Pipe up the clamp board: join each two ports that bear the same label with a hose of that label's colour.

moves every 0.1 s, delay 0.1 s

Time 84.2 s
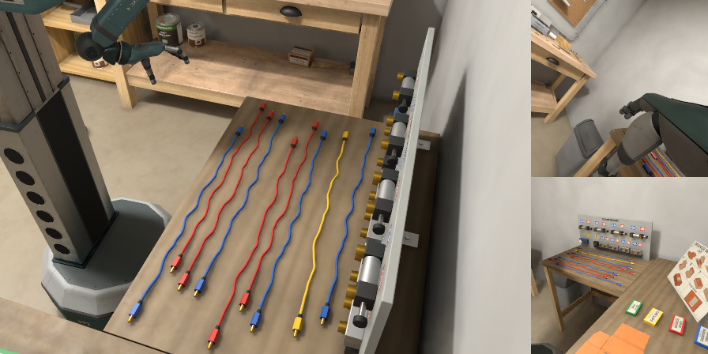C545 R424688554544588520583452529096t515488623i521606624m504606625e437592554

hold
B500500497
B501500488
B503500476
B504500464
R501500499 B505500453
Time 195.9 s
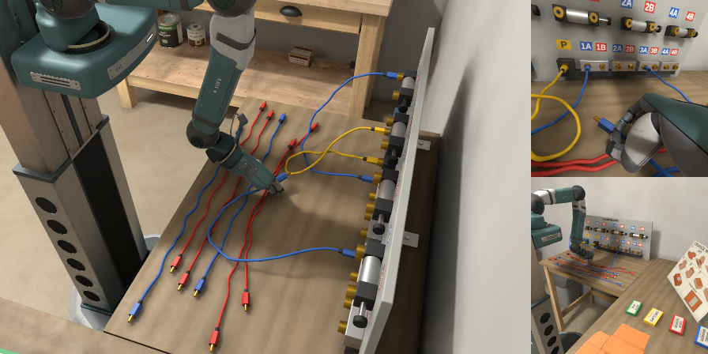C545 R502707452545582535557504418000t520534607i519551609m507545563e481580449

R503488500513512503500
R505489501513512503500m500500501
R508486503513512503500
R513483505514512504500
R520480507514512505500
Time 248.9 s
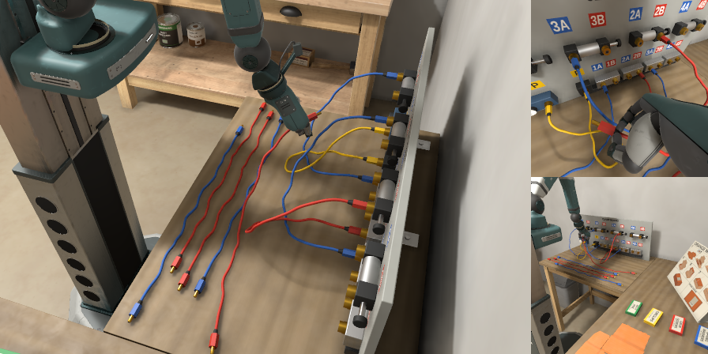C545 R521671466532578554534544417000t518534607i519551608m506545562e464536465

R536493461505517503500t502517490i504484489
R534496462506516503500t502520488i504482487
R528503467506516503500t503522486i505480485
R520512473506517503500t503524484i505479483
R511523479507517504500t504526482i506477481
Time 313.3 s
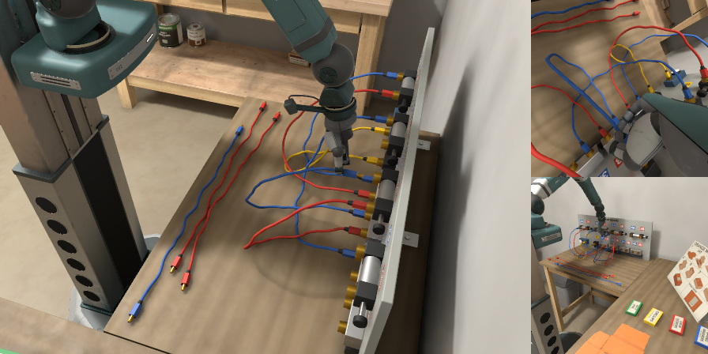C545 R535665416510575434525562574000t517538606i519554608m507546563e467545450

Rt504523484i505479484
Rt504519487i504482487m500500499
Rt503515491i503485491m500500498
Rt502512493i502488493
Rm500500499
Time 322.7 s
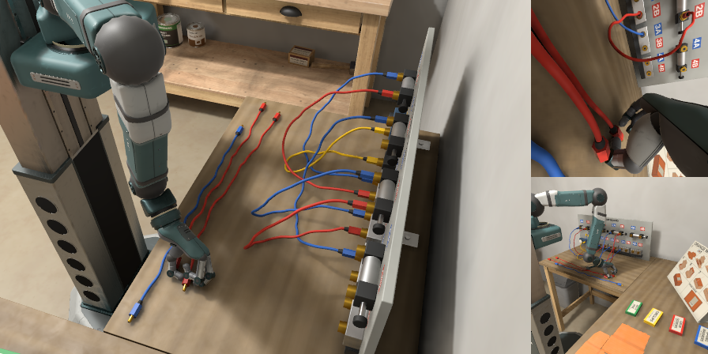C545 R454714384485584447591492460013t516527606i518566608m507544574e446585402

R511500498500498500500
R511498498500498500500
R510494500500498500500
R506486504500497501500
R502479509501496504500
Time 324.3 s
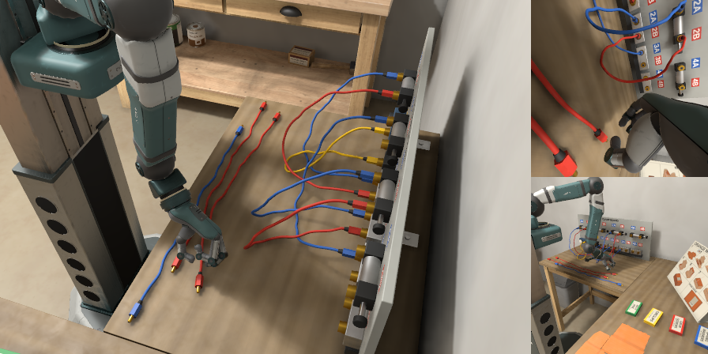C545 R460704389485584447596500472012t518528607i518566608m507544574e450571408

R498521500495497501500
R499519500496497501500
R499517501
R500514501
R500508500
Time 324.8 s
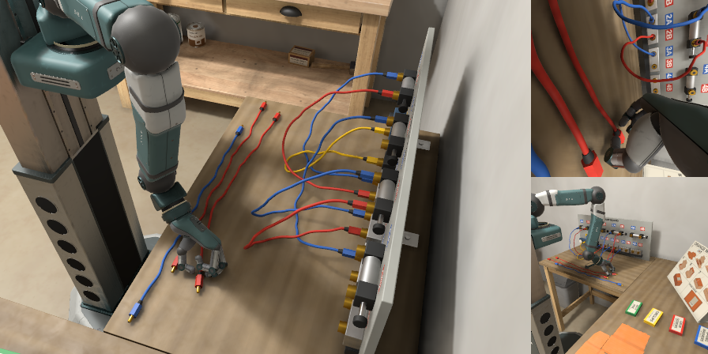C545 R460714389485580442597500476012t518528607i518566608m507544574e452583406

hold
hold
Rt500504500i500495500
hold
hold
Rt501503500i501496500
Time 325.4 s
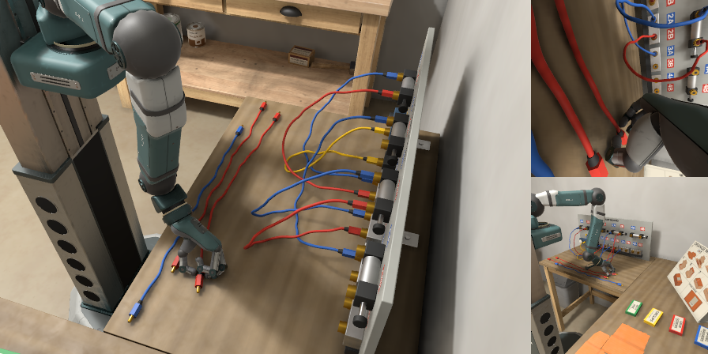C545 R460715389486580441597500476008t517531606i518563607m507544574e452585406

Ri501496500
Rt500498500i500496500
Rt500496500i500496501
Ri500496501
Ri500496501
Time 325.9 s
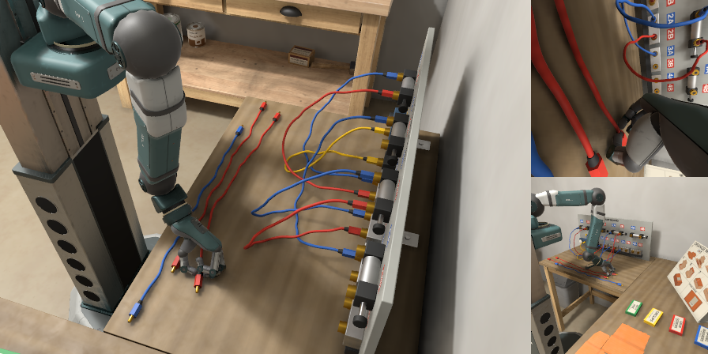C545 R460715389486580441597500476005t517531606i518559607m507544574e452585406

Ri500496500
Ri500495500
hold
Ri500496500
Rt501505499i501497499
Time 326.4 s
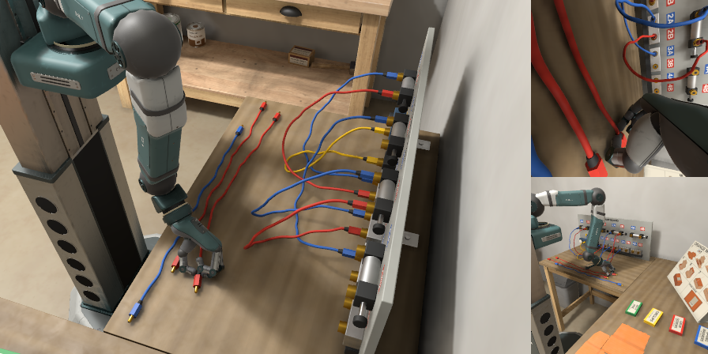C545 R460715389486580441597500476005t517529606i519554607m507544574e452585406

Rt502515494i503489493m500500497
Rt503523488i504482487
Rt503524486i505479485m500500497
Rt503522487i505479485m500500497
Rt503522487m500500497
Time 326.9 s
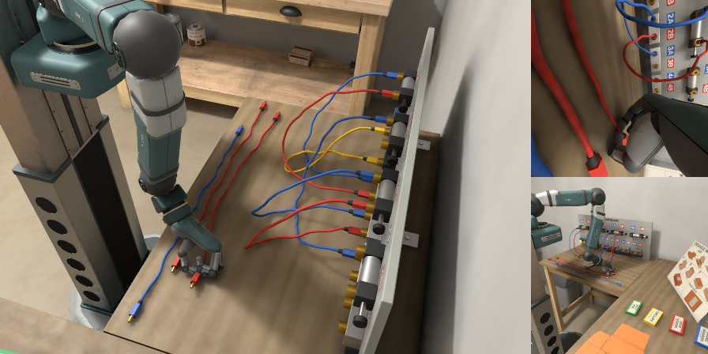C545 R460715389486580442597500476000t518535605i519552606m507544571e452585406

Rt503522486i505478484m500500497
Rt503523485i505478483m500500497
R500499501
R499490503m500500497
R500477505500498501500m500500497
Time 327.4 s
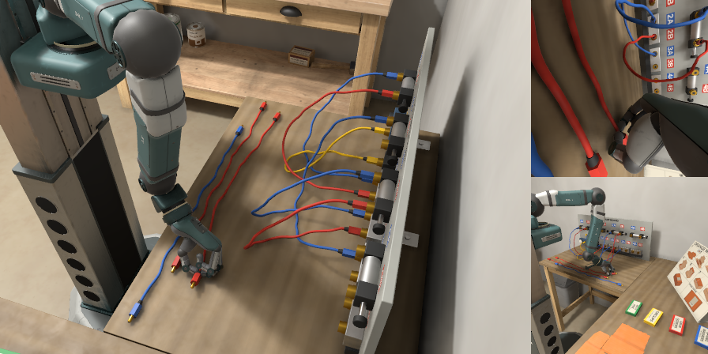C545 R460715389486580442597500476000t517536606i519552607m507544567e452585406

R504465508500496502500t503520488i504480486
R508459510500493504500t502516491i503483489m500500497
R513456511501490508500t502513493i503486491
R517454512501487510500t502515491i503485489m500501498
R519455513501486511500t503518489i504482487
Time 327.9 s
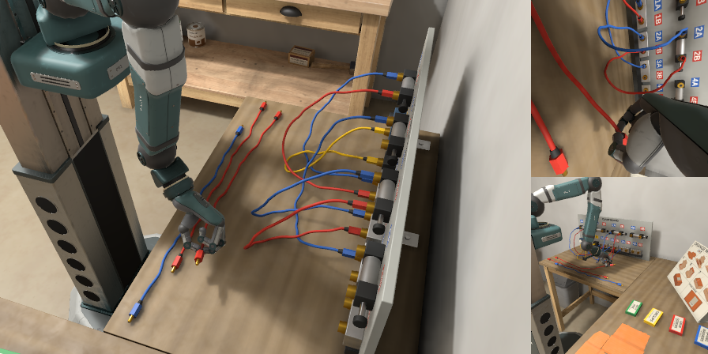C545 R463697393486579441599507486000t517535606i519552608m507544563e453564413

R520458514501485511500t503520488i504481485m500501500
R523463515500485510500t503521487i505480484
R525468517500484509500t503520488i504481485
R527475519500484509500t503518489i504482487
R530480522501484508500t502515492i503485490
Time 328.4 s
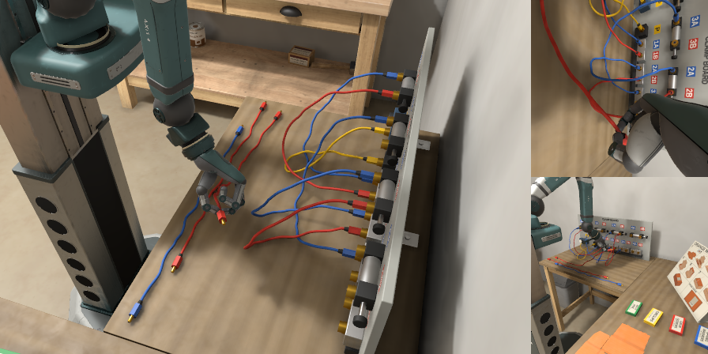C545 R475675401489577437596526514000t517535606i519552608m507545562e450537431

R533486524500484507500t502514493i503486491
R534490526500483507500t502513493i503487491
R536493528500483507500
R537495529500483506500t502514492i503486490
R538496530499483506500t503517491i504484488
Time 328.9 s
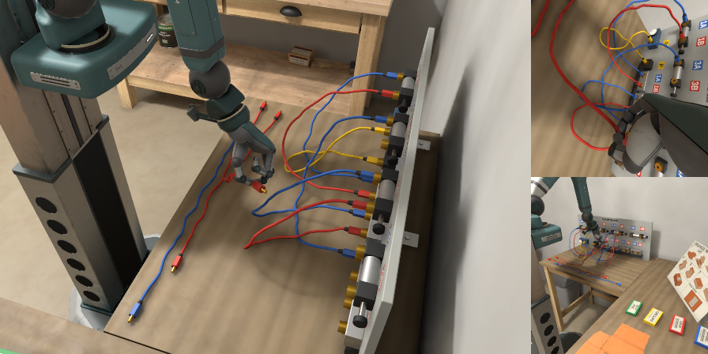C545 R492668413498576435582539542000t517535606i519552608m507545562e451530445

R539496531499483506500t503519489i504482486
R540495532499483506500t504522487i505480484
R540495532499484506500t504524484i506478481
R541495533499484507500t504525483i506477480
R541496532499484507500
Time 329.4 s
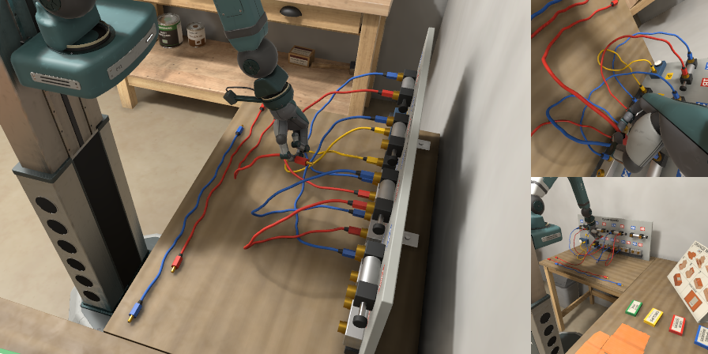C545 R513665429510575434560548564000t517535606i519552608m507545562e457531455

R540497529498484507500
R538498524498484508500
R537500518498486508500
R536503512498489506500
R532504503499494503500
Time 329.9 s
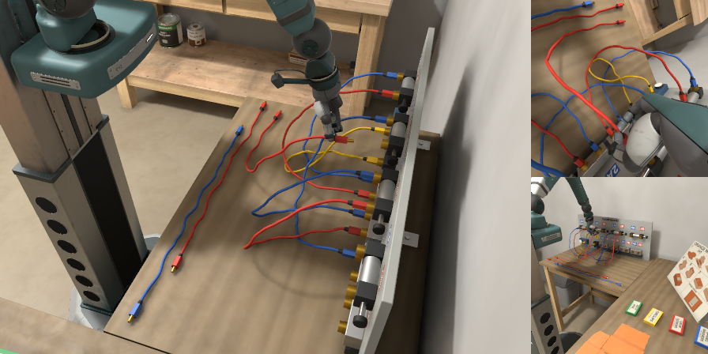C545 R535664442517575436531557576000t517536606i519552608m507545562e465538462

R524504497
R512502496
Rt504524484
Rt503521487i505480484
Rt503517490i504483487m500501499
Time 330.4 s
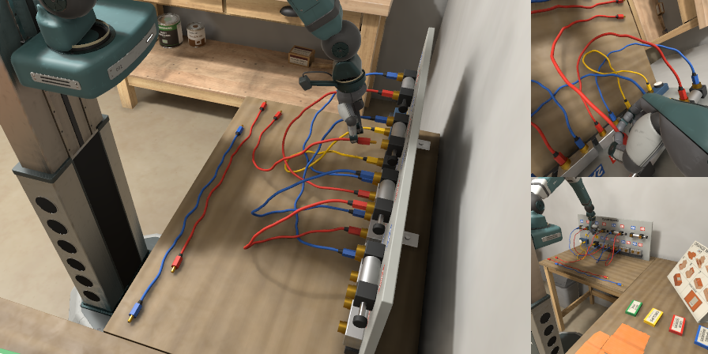C545 R545665442519575436526559577000t517536606i519552608m507545562e470545462

Rt502513493i503486491
R500500500t502512494i503487492
Ri503487491m500499501
hold
hold
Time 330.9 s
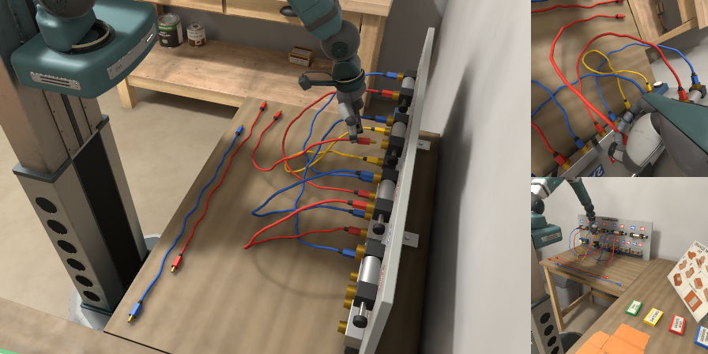C545 R545665442519575436526559577000t517535607i519552609m507546561e470545462

R503500499
R506499497
R506500497
R504500498
R505500498
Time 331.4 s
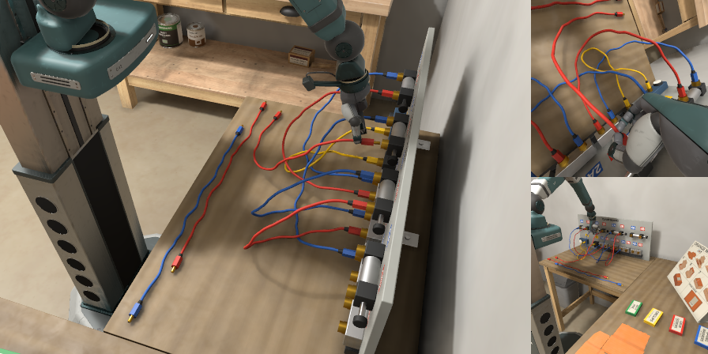C545 R547665441519575436526559577000t517535607i519552609m507545562e471546462

R506500498
hold
R503499499t502513493
Rt502516491i503485489
Rt503518489i504483486
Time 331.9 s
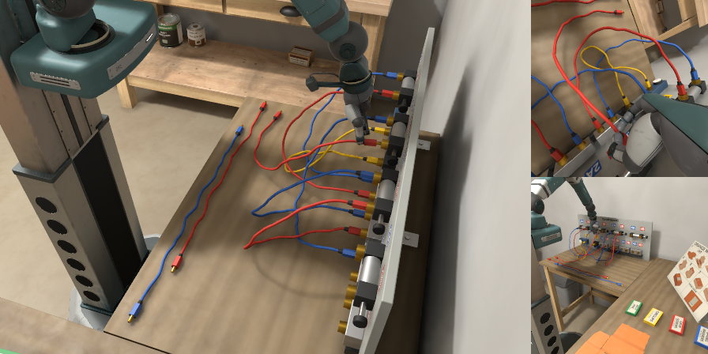C545 R549665440519575436526559577000t517535606i519552609m507545562e472548462

Rt503521487i504481484
Rt504523485i505479482
Rt504525483i506477480
R505499501
R509498502
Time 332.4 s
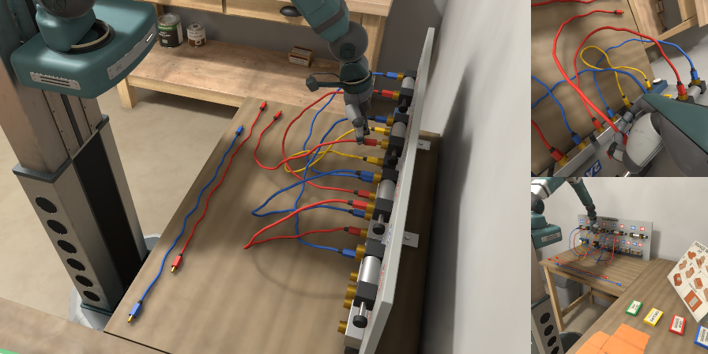C545 R549665440519575436526559577000t517536606i519552608m507545562e472548462

R512497501
R512497499
R514496497
R515497496
R514498496
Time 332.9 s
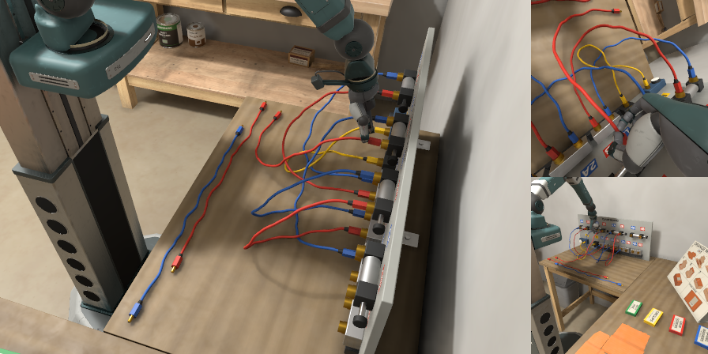C545 R552665441518575436526559577000t517536606i519552608m507545562e473549462

hold
hold
hold
hold
R509497499
R506497500
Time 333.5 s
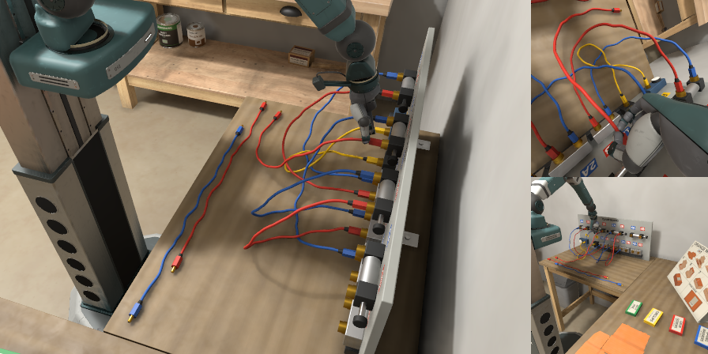C545 R552665440518575436526559577000t518536606i519552608m507545562e473550462

R502498501
R499499501
R499499501
hold
hold
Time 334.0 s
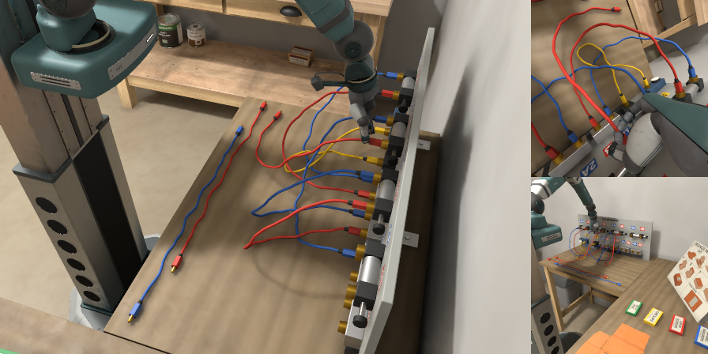C545 R551665441519575436526559577000t517536606i519552608m507545562e473549462

R499500501t503522486i505480483m500500501
Rt502512494i502492492m499499505
R498500502t500498500i499508498m499499509
R498498502t500492500i498514499m500499507
R498491507t500491501i498514500
R497481509t500493501m500500502
R490477495501505499500t500498500i499503500m500500504
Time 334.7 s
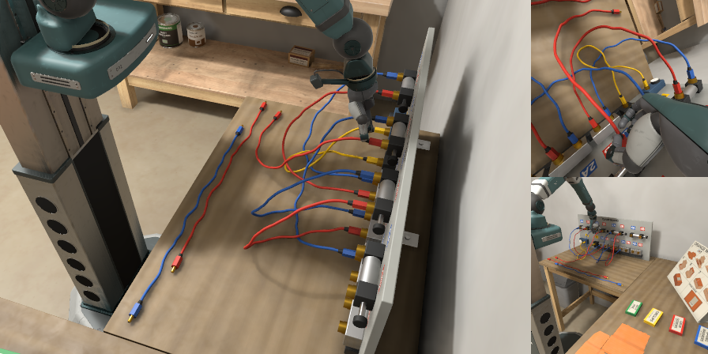C545 R551663442519575436526559577009t517530606i518564607m507544570e472547463

R481478481502512498500i500499500
R477482483504517497500
R476487496505518496500
R477493519506517495500
R477497538508516494500
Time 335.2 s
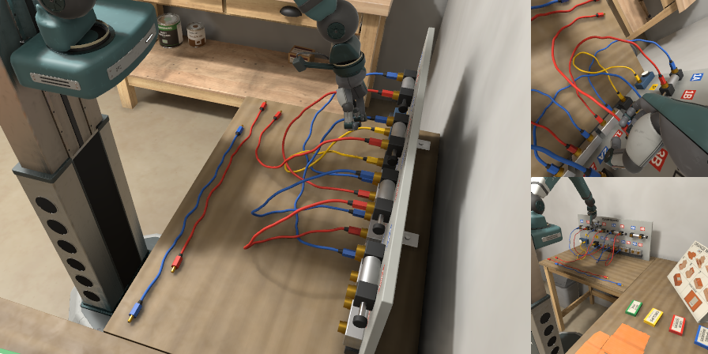C545 R541653438509578438545553572012t517528606i517566608m507544574e463536461

R476498546509515493500
R476499547510515494500
R477499548510514494500
R477500548511514494500
R477503548512514495500
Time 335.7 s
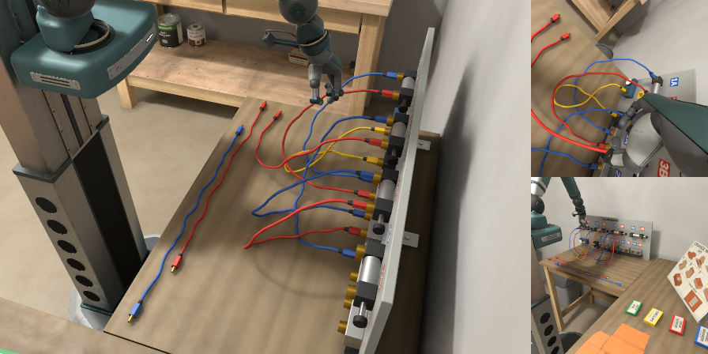C545 R528652462503586450570535563012t517528606i517566608m507544574e455527471

R477506547513513496500
R478511545513513496500
R479516542514513496500
R480520540514513496500
R480524538514512497500
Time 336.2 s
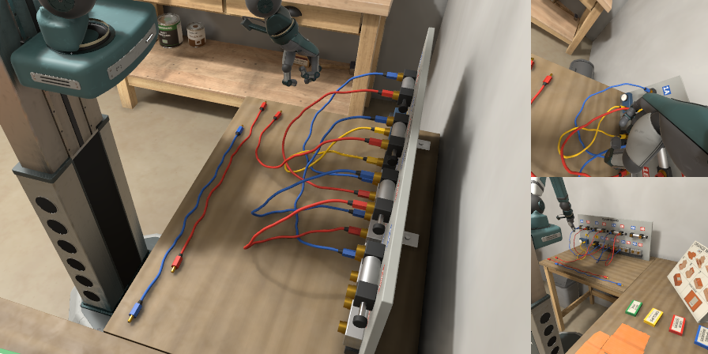C545 R516657486501596471586514549012t517528606i517566608m507544574e452524479

R480527537514512498500
R481528536515512498500
R482528535515511498500
R483527532515511499500
R485525527515512500500
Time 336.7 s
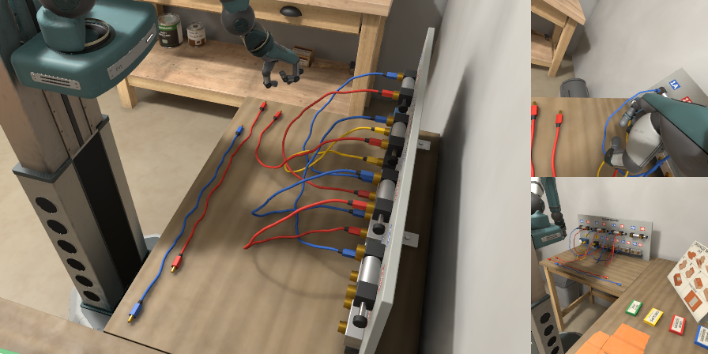C545 R506672506501600497595499530012t517528606i517566608m507544574e460533490

R487524523515512500500
R489523518515512500500
R491521514515512500500
R492520511514512501500
R494519508514513501500
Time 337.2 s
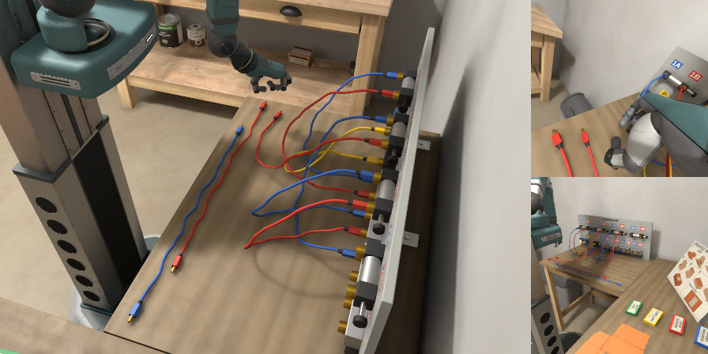C545 R500684518504597524600494507012t517528606i517566608m507544574e468548499

R494519506515513501500
R494520506514512501500
R494522506514511501500
R495524505513510501500
R497526503508506501500
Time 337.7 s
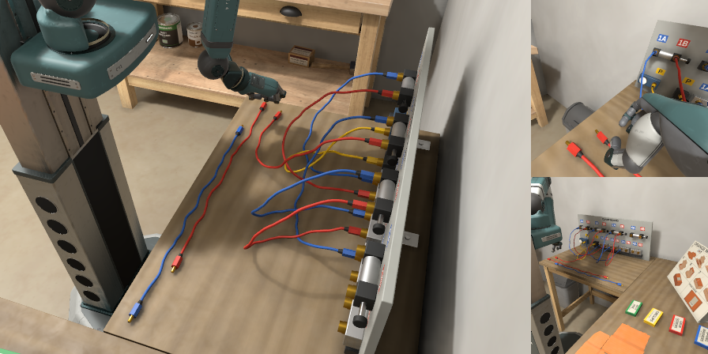C545 R497695523510587547599498483012t517528606i517566608m507544574e474564504

R499525501
R500515499
R500505499500500500500
hold
hold
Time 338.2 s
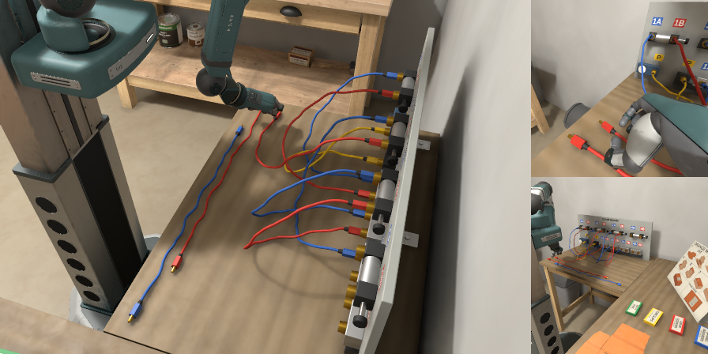C545 R496704524512584553597500478012t517528606i517566608m507544574e477575506

hold
R507508502
R514515504500501500500
R516519504
R514520503
R509519501
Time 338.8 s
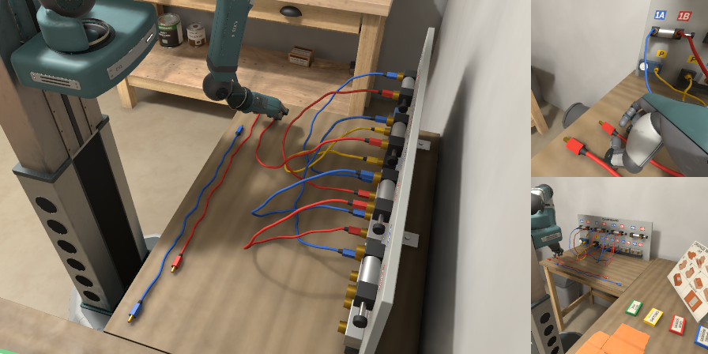C545 R501710525512584553597500477012t517528606i517566608m507544574e478580506

R503516500
R501509499
hold
hold
Rt500505501i500496501
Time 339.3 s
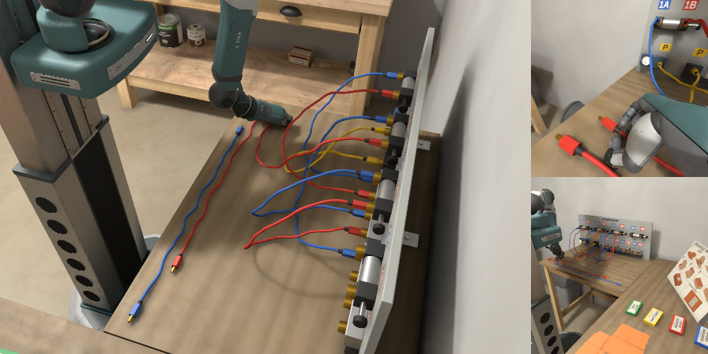C545 R503716526513584553597500477012t518528606i518565607m507544574e479586506

hold
Ri501496500
Ri500495500
Rt499502500i500495500
Rt499502500i500495500
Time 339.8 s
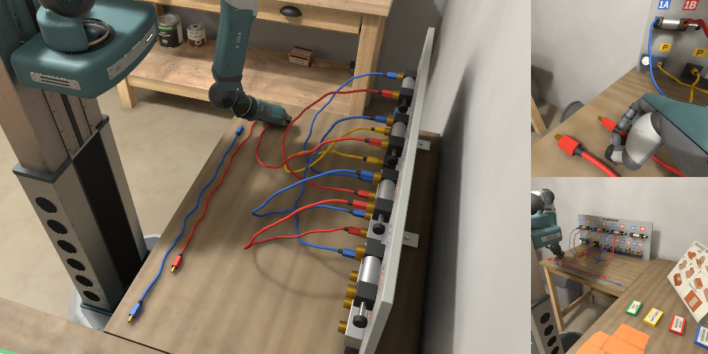C545 R504716526513584553597500477005t519532607i518560608m507544574e479586506

Rt499503500i500495501
Rt499503500i500495500
Rt499503500i500495500
Rt500504497i501495497m500500499
R499502500t501514492i503487492m500500497
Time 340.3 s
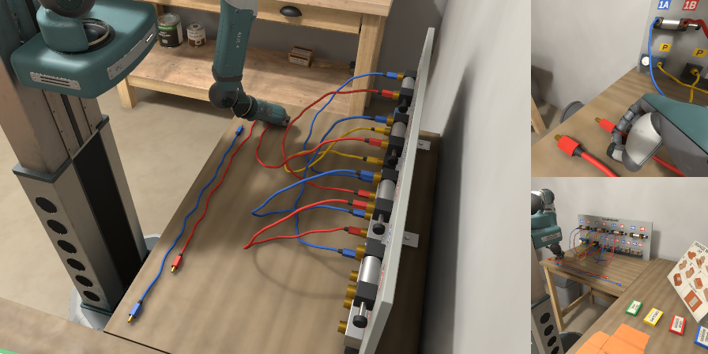C545 R504716526513584553597500477000t518535607i519555608m507544574e479586506

Rt503522485i505480484
Rt503524485i505479484m500500497
Rm500500497
Rm500500497
Rm500500497
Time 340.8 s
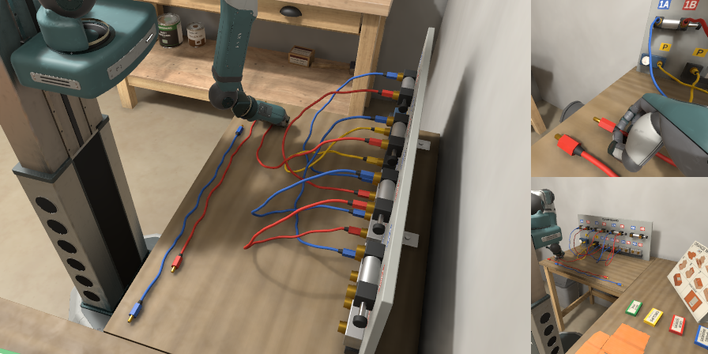C545 R504716526513584553597500477000t518537605i519554607m507544570e479586506

Rm500500497
R499499500
R498490498i505479484m500500497
R497478494500501500500t503521486i505480486m500500497
R497468486501504500500t502518489i504483489m500500497
R497464478501506501500t501514492i503486492m500500497
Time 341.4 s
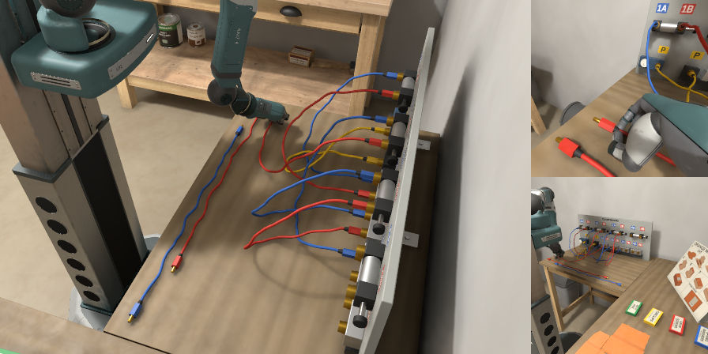C545 R503712524513584553597500476000t518537606i519554607m507544565e478582505

R498464469501509502500t501512493i503488493
R499465461501511502500t501515491i503485491m500501498
R499467458501512502500t502517490i504483489
R499468457501513503500t502520488i504481487m500501500
R500470455502514503500t503522485i505479484
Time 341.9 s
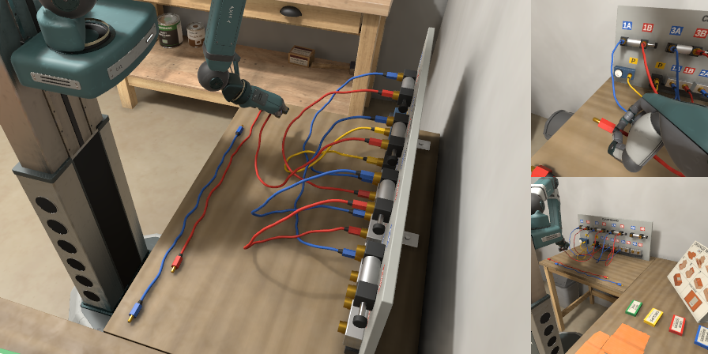C545 R502693507520583552592503460000t518537606i519553608m507545562e478563492

R500472453502515503500t503524483i505478482
R501476451502516503500
R502479450503517504500
R502483449503518504500
R502486448503518504500
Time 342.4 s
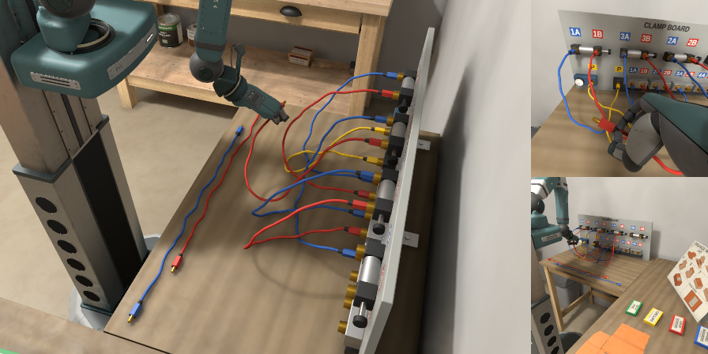C545 R502678482529583548576511436000t518537606i519553608m507545562e472546473

R502489448504518504500
R502491448504518503500
R503492447504518503500
R503492447504518504500
R502492446504518503500
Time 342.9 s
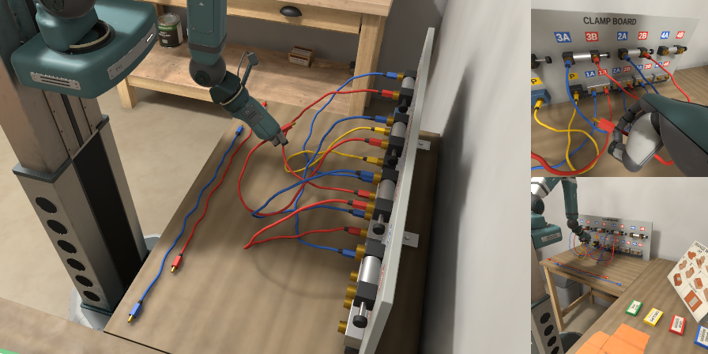C545 R504672455539581543549521416000t518537606i519553608m507545562e464538457

R502492445504518503500
R502492444505517503500
R502492444505517503500
R502492445505516503500
R501492445505515502500
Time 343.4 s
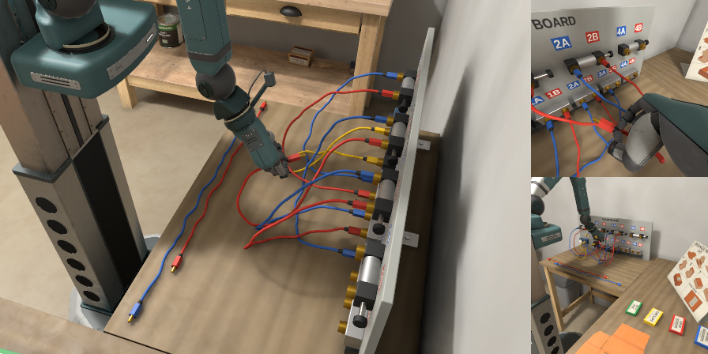C545 R506668427548580537519532407000t518537606i519553608m507545562e455533444

R501492444504515502500
R502494445505515502500
R504501446506515502500
R506511449507514503500
R509527462507512503500
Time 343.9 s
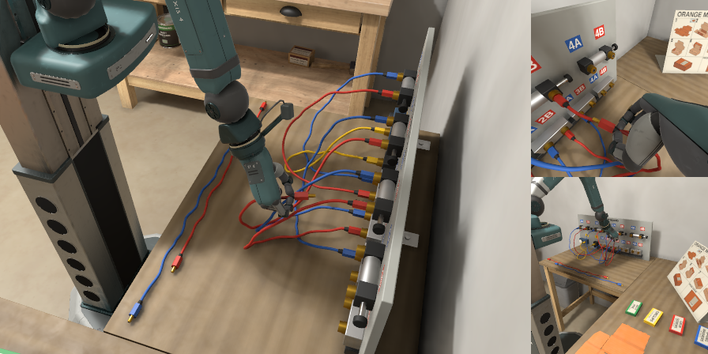C545 R508665398554578531491542410000t518537606i519553608m507545562e449535434

R511542476507510502500
R512550489506507502500
R512551497505505502500
R514548500504503502500
R518542498503502501500
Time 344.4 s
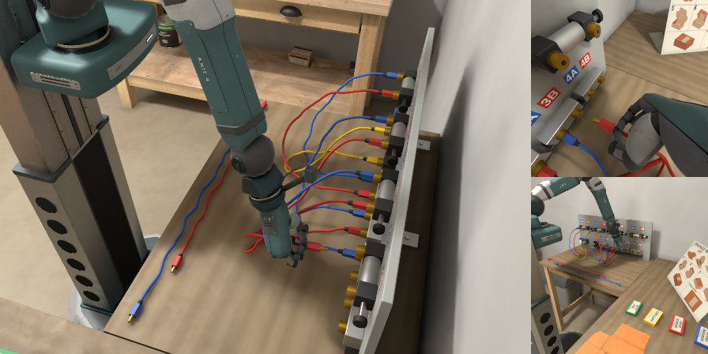C545 R515687387555577531474552419000t518537606i519553608m507545562e459555424

R521530495
R521517494500500500500
R513507495500499500500
Rt503523485i505479484
Rt502521487i504480486
